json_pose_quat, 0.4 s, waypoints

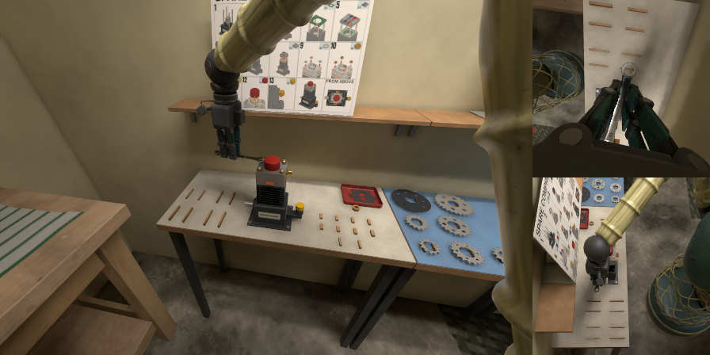R 696 126 218, -2 2 -100, 95 -32 -2, 14. Camera 135 2 509, 82 2 -57, 2 -100 0
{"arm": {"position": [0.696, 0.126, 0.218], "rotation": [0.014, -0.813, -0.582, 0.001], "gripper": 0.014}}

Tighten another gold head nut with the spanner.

{"arm": {"position": [0.693, 0.126, 0.218], "rotation": [0.006, -0.795, -0.606, -0.008], "gripper": 0.000}}
